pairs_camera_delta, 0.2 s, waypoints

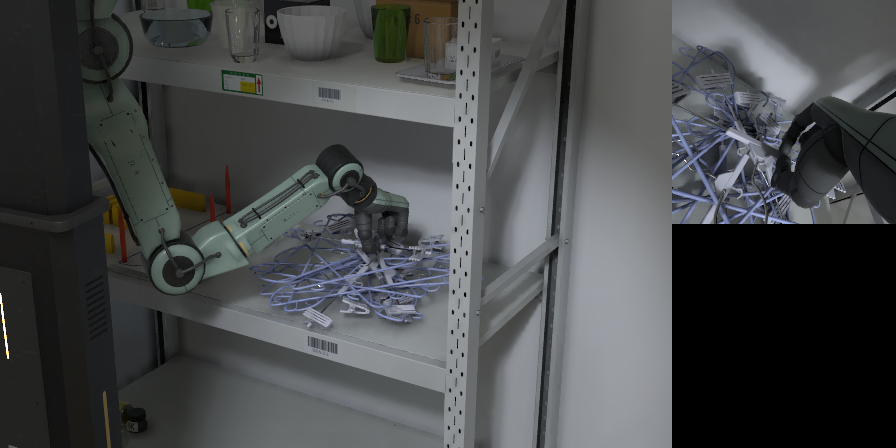R 91 50 2126, 10 89 44, 62 -40 67, 0, tips 23 44 128, 27 64 131, 8 54 76, -14 52 67. Base. Camera 901, -1 -94 -35

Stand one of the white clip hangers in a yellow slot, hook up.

position x=+2 y=-4 z=+0 rotation rx=+1.0 ry=+1.3 rz=-0.6 grip=+1 thumb thumb_x=+4 thumb_y=+13 thumb_z=-7 index index_x=+1 index_y=-12 index_z=-7 middle middle_x=+0 middle_y=+0 middle_z=+0 ring ring_x=+0 ring_y=+0 ring_z=+0 | base forward=+0 left=+0 turn_left=+0.0
